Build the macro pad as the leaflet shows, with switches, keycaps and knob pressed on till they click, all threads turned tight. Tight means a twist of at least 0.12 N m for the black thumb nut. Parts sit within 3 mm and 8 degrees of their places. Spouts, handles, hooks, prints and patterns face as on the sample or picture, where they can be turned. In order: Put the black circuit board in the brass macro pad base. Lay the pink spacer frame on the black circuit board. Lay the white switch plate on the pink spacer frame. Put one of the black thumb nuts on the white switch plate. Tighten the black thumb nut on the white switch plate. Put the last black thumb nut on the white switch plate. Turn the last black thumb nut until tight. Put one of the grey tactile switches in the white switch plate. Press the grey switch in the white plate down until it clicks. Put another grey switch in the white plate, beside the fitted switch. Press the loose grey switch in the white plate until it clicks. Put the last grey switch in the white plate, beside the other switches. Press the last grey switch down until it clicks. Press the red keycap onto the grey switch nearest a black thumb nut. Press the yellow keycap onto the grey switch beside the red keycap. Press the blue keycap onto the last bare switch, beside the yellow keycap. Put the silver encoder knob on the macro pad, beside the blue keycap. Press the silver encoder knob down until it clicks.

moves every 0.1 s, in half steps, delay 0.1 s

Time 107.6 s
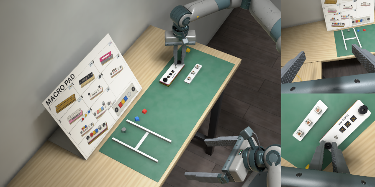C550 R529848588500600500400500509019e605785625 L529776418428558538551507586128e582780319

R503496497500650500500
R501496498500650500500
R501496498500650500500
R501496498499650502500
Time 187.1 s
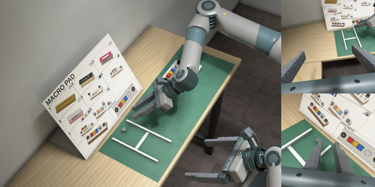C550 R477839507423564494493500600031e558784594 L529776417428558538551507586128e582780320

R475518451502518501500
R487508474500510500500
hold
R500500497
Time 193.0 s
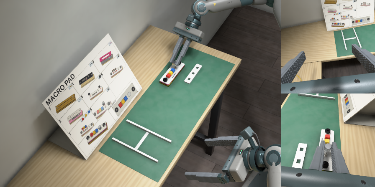C550 R522841579456563436418500557018e637789631 L529776418428558538551507586128e582780320

R504504501
hold
hold
hold
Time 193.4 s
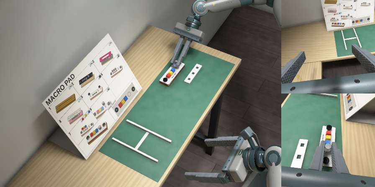C550 R523843580457563435417500556018e637789630 L529776418428558538551507586128e582780320

hold
hold
R501496496
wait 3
R503500497
R504504498502498501500
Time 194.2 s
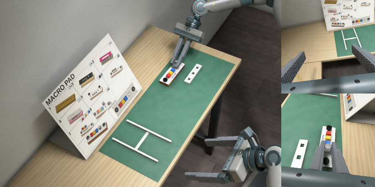C550 R523843580457563435417500556018e636789631 L529776418428558538551507586128e582780320

R504508498
R503510500
R501512498
R501512498
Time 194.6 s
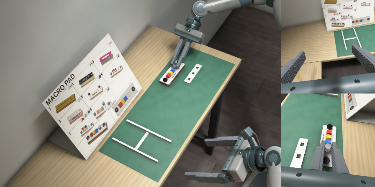C550 R523844580457563435416500555018e636789631 L529776418428558538551507586128e582780320

R501514498
R501512498
R501508498
hold
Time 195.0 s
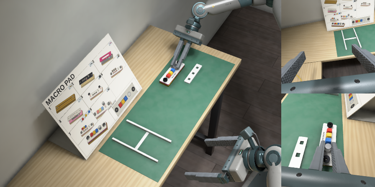C550 R523846580457563435416500555018e636789630 L529776418428558538551507586128e582780320

hold
hold
R501506498501500498510
R501506498501500498508
hold
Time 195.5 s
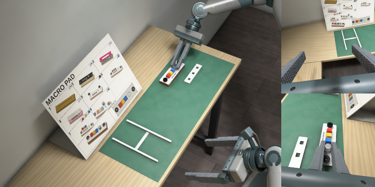C550 R523847580457563435416500555026e636789630 L529776418428558538551507586128e582780320

hold
R503490497
R503480497
R503470497
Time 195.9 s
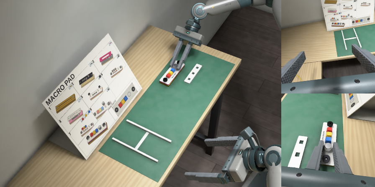C550 R523847580457563435416500555026e636789630 L529776418428558538551507586128e582780320

R503466497
R501470498
R501480498
hold
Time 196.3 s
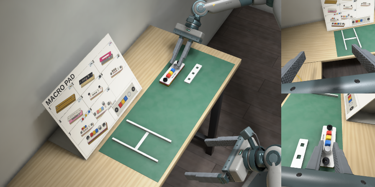C550 R523843580457563435417500555026e636789631 L529776418428558538551507586128e582780320

R501494498
hold
R501496498500500500475
hold
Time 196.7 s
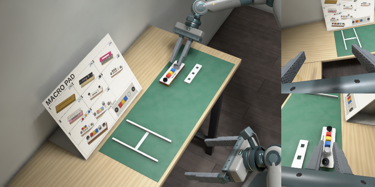C550 R523842580457563435416500555026e636789631 L529776418428558538551507586128e582780320

hold
hold
R504502498
R504508498
R503518500
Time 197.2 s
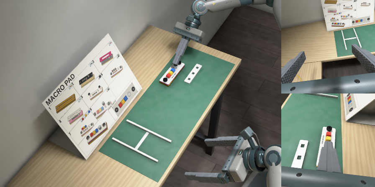C550 R523842580458563435416500555000e636789631 L529776418428558538551507586128e582780320

R504528501
R506538502e497508497
R507546503
R507550503
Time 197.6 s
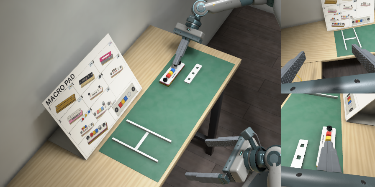C550 R523843580456562435416499555000e636789630 L529776417428558538551507586128e582780320

hold
R506550505
hold
hold
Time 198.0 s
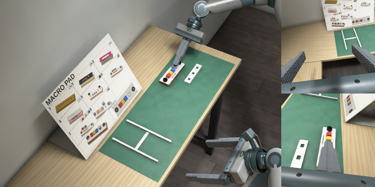C550 R523843580455560434417498555000e637790630 L529776417428558538551507586128e582781320

hold
R506536502508500491500
R505520504508500491540
R506490505508500491540
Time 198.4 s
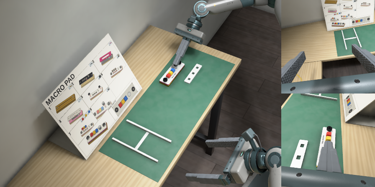C550 R523843580455560434417498555003e637790630 L529776417428558538551507586128e582781320

R510456513506500492540
R522408530504500498540
R542398552
R553406568
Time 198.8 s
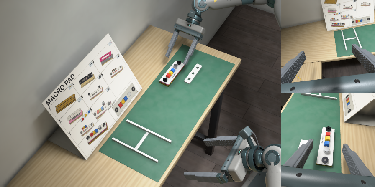C550 R525836583457563435417500555080e638790631 L528776418428558538551507586128e582780320

R552418573e538516497
R541436561e527512499
R530452542
R518472522
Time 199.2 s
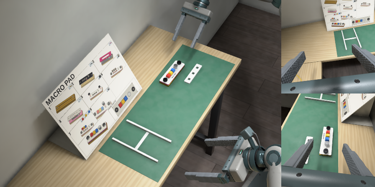C550 R533824594457563436417499555080e646792630 L529776418428558538551507586128e582780320

hold
R506494502
hold
hold
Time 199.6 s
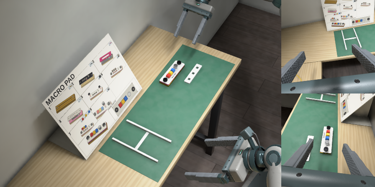C550 R534821596457564436417500555080e647792630 L529776418428558538551507586128e582781320

hold
hold
hold
hold
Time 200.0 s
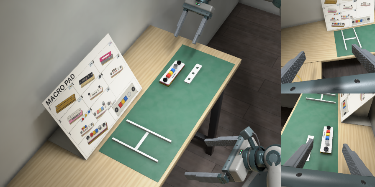C550 R534821596457564436417500555080e647792630 L529776418428558538551507586128e582781320

hold
hold
hold
hold
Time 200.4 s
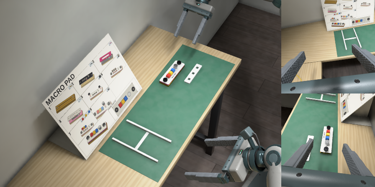C550 R534821596457564436417500555080e647792630 L529776418428558538551507586128e582781320

done
